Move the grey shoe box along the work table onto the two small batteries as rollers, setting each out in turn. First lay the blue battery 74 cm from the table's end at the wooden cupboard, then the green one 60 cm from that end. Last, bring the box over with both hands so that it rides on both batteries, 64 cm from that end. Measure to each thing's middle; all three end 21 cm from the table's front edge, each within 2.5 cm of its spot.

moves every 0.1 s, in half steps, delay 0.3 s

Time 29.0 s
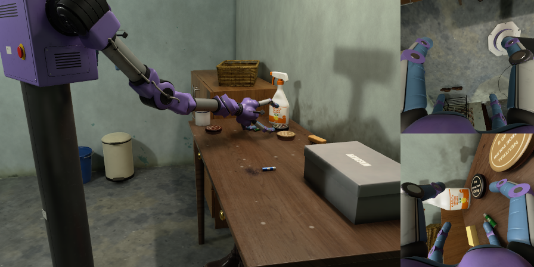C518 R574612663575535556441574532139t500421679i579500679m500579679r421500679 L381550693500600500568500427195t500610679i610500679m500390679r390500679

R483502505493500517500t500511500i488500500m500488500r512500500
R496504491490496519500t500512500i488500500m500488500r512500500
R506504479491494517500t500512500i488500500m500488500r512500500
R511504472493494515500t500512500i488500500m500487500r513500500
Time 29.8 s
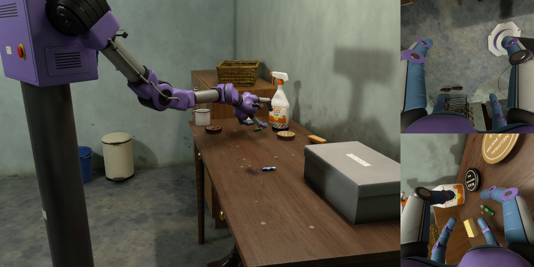C518 R570611662566553554428564526085t500448679i553500679m500553679r447500679 L381550693500600500568500427195t500610679i610500679m500390679r390500679

R488514498498492512500t500503500i495500500m500495500r505500500
Rt500507498i491500497m500491497r510500497
R498504502t500513495i482500493m500482493r518500493
Rt500499501i501500501m500501501r499500501
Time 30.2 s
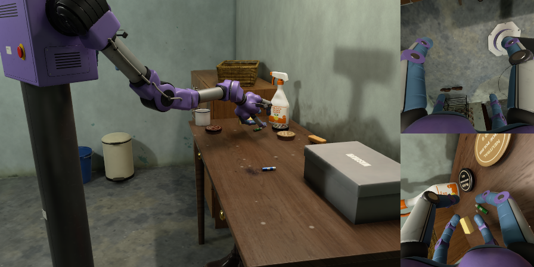C518 R569613660557561555421558520056t500463679i538500679m500538679r461500679 L381550693500600500568500427195t500610679i610500679m500390679r390500679

Ri507500503m500507503
hold
R499502504500496502500
R500506512498490502500t500499500r498500500
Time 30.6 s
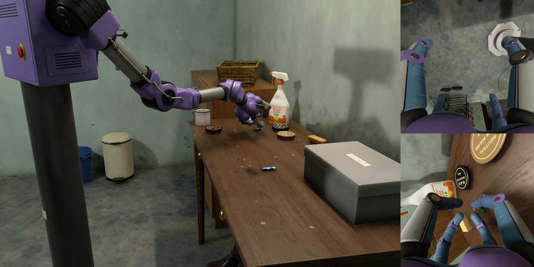C518 R568614660554563556418555517034t500472676i526500674m500526674r474500675 L381550693500600500568500427195t500610679i610500679m500390679r390500679

R500508520498484502500
R499512526497480504500
R497512526497478504500
R496510524498478502500
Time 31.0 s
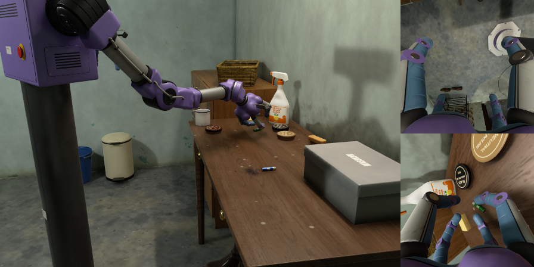C518 R568615662551564558417555513053t500464679i536500679m500536679r464500679 L381550693500600500568500427195t500610679i610500679m500390679r390500679

R496508520498480502500
R497504516498484502500
R496504511498488502500
R493508507498490502500
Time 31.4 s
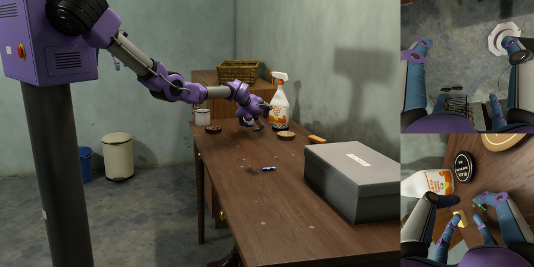C518 R567617667542565563416554501053t500464679i537500679m500536679r463500679 L381550693500600500568500427195t500610679i610500679m500390679r390500679

R495516505
R498526502
R498528500t500512500i488500500m500488500r512500500
R499524496
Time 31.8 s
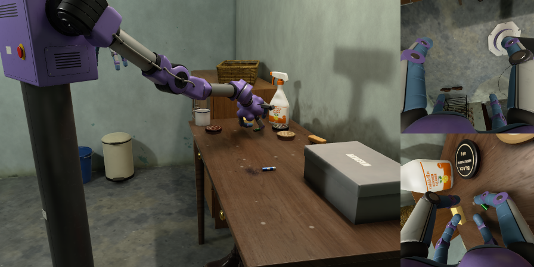C518 R566619669535567566416553491053t500464679i537500679m500536679r463500679 L381550693500600500568500427195t500610679i610500679m500390679r390500679

R497520493t500513500i487500500m500487500r512500500
R495516493t500511500i487500500m500487500r513500500
R495514493t500504498i495500498m500495498r505500498
Rt500504497i493501496m501493496r508500496
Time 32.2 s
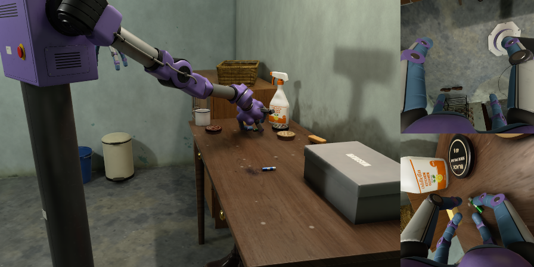C518 R565624669535567566415553491037t500472679i529500679m500529679r471500679 L381550693500600500568500427195t500610679i610500679m500390679r390500679

Rt500502497i495503495m503495495r505500495
R500504500t500505498i493503497m503493497r506500497
R500502500
hold
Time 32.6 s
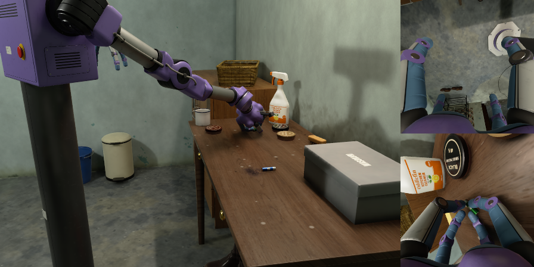C518 R565626668535567566415553491019t500481677i519497678m497519678r481500677 L381550693500600500568500427195t500610679i610500679m500390679r390500679

R500496500500498500500
R500484500
R500470500
R500460500
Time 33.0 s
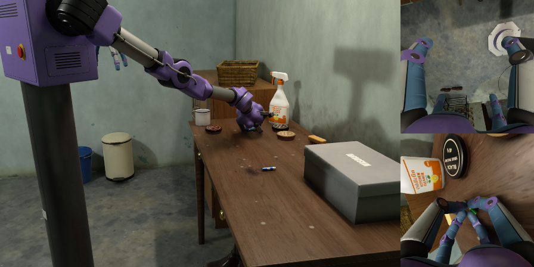C518 R565626668535567566415552491012t500486676i518496677m497517677r487500674 L381550693500600500568500427195t500610679i610500679m500390679r390500679

R500466500
R500482500
hold
hold
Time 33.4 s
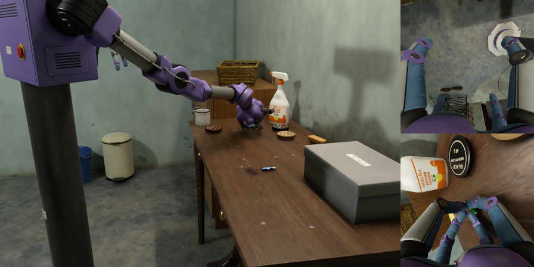C518 R565621668534567566415552490012t500486675i518496677m497517677r487500674 L381550693500600500568500427195t500610679i610500679m500390679r390500679

hold
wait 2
R503502486500506502500
R506504469499512504500
R510506447499520504500
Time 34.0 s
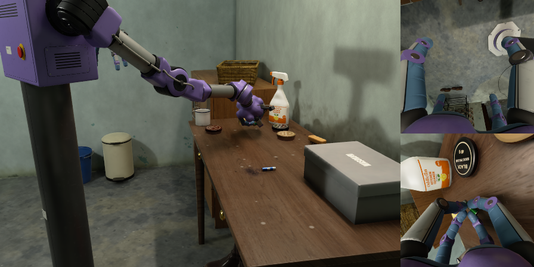C518 R565619668534567566415552490012t500486675i518496677m497517677r487500674 L381550693500600500568500427195t500610679i610500679m500390679r390500679

R511504433499526504500
R509502418499532504500
R507496410500538502500
R501490407498540500500
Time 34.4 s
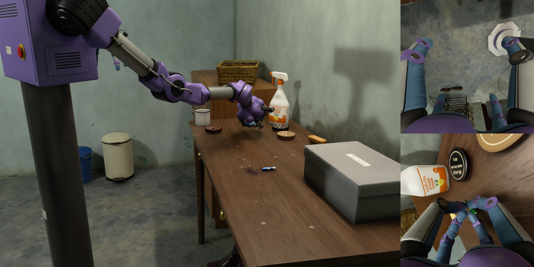C518 R566619662538568563414551497012t500486675i518496677m497517677r487500674 L381550693500600500568500427195t500610679i610500679m500390679r390500679

R495484406498540498500
R489480406498540498500
R485484406498540498500
R481490405496540497500
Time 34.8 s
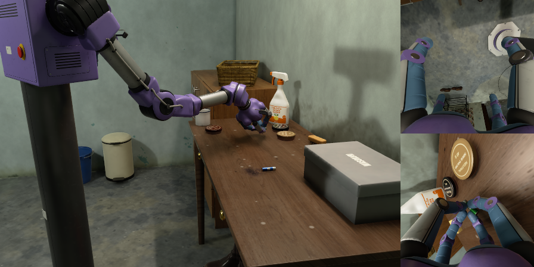C518 R567619643551569551415549519012t500486675i518496677m497517677r487500674 L381550693500600500568500427195t500610679i610500679m500390679r390500679

R479500405496540499500
R475508404496540499500
R476514402496540499500
R475518404498538500500
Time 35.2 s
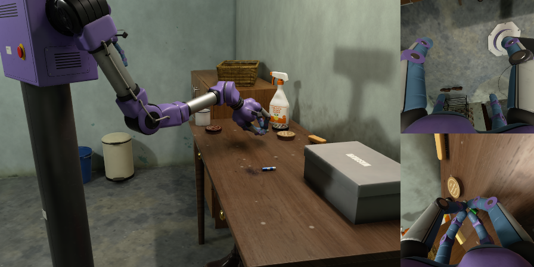C518 R565616623564569534424550541012t500486675i518496677m497517677r487500674 L381550693500600500568500427195t500610679i610500679m500390679r390500679

R478518410498534500500
R479518419498532498500
R481516429498528498500
R484514442498522498500
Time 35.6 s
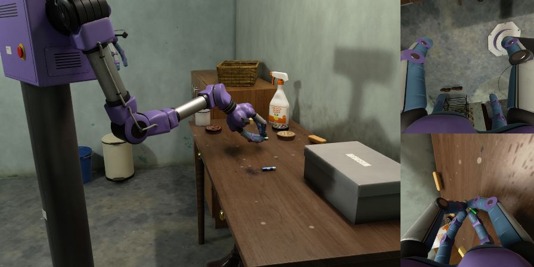C518 R560618602571569515438551560012t500486675i518496677m497517677r487500674 L381550693500600500568500427195t500610679i610500679m500390679r390500679

R488514453498518498500
R489516461500516498500
R491518470500512498500
R495522483
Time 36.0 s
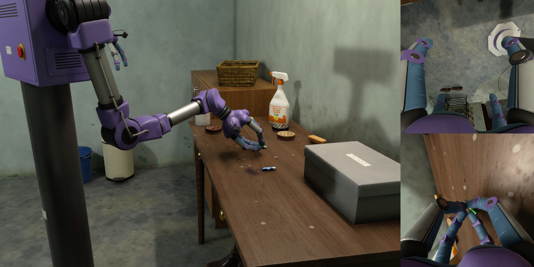C518 R556621586574568501452552570012t500486675i518496677m497517677r487500674 L381550693500600500568500427195t500610679i610500679m500390679r390500679

R499524494
R500516500500502500500
R500508500
R502500502t500497501i498504498m503498498r497500501
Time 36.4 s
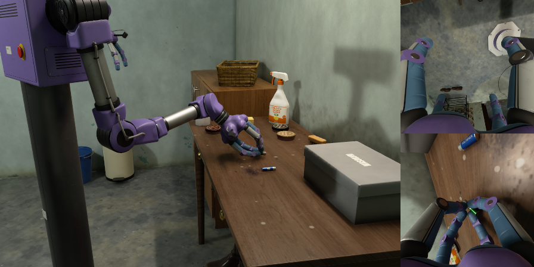C518 R554624579574567495458552574012t500486675i518496677m497517677r487500674 L381550693500600500568500427195t500610679i610500679m500390679r390500679

R504498501t500492503i504504501m503505501r491500504
R504492499t500489503i508504501m503509502r488500504
R504488499t500490502i509504501m502510502r489500503
R508484500t500485501i519503501m502519502r483500502
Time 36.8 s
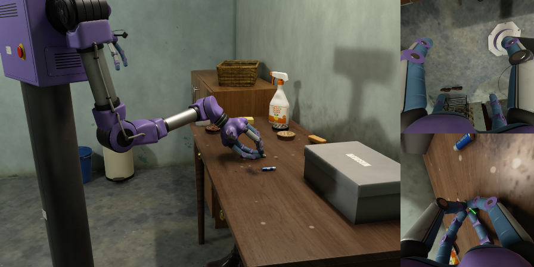C518 R554626579574567494459552575012t500485676i518496677m497517677r487500674 L381550693500600500568500427195t500610679i610500679m500390679r390500679

R510482500i514501501m501517501r487500501
R508486500i509500500m500509500
Rt500497500i502500500m500502500
R500500500
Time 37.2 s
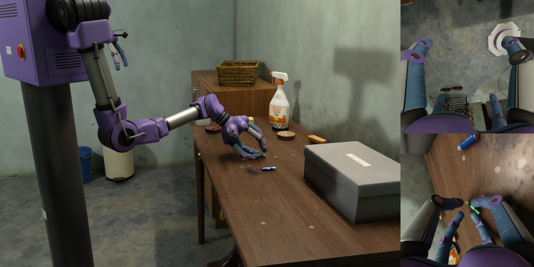C518 R556624579574567494459552575037t500472679i528500678m500529679r473500678 L381550693500600500568500427195t500610679i610500679m500390679r390500679

Rm500499500
Rm500499500
R502500498500506500500
R505502497500520500500
R507504497500530500500t500512500i489500500m500488500r512500500
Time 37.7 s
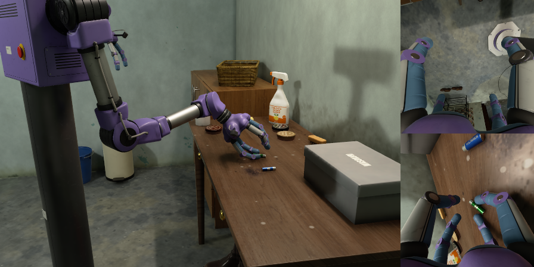C518 R556622579574567494459552575055t500463679i537500678m500537679r464500679 L381550693500600500568500427195t500610679i610500679m500390679r390500679

R502512498500530500500
R498516498500522500500t500513500i488500500m500487500r513500500
R494518501t500512500i488500500m500487499r513500499
R494514501498504500500t500505500i490500501m500494500r506500500
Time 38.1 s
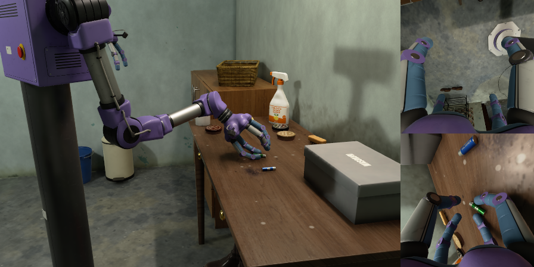C518 R557623578572567483470552580043t500469679i533500679m500532679r468500680 L381550694500600500568500427195t500610679i610500679m500390679r390500679

Rt500505500i496501501m501495500r506500500
R500506500t500502499i499502499m502498499r503500498
Rt500505497i496503496m503494497r507500496
Rt500501500i498503500m503498500r502500500
